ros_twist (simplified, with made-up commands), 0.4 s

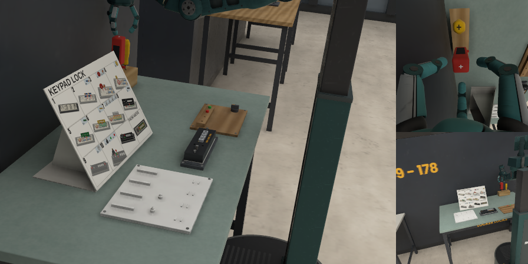R 694 -161 256, -1 0 -100, -84 55 0, 67, tips 0 -42 152, 36 21 153, -36 21 153. Base. Camera -5 1752 744, 17 -90 -40, -97 -22 9

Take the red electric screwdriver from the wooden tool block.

twist: {linear: {x: 0.001, y: -0.001, z: -0.009}, angular: {x: 0.00, y: 0.00, z: 0.00}}
gripper: {position: 0.067}
thumb: {thumb_x: 0.000, thumb_y: 0.000, thumb_z: 0.000}
index: {index_x: 0.000, index_y: 0.000, index_z: 0.000}
middle: {middle_x: 0.000, middle_y: 0.000, middle_z: 0.000}
cmd_vel: {linear: {x: 0.000, y: 0.000}, angular: {z: 0.000}}
